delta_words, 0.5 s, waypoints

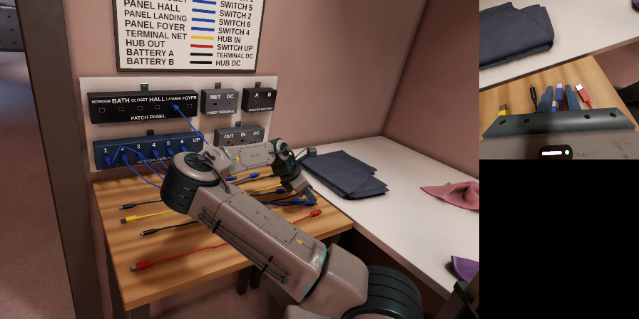R 289 519 822, 68 71 18, 25 1 -97, 24. Base. Camera 555, 5 45 89, 99 -11 0

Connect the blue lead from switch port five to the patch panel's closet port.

R right 4 down 21 away 1 cw 2 B500500500
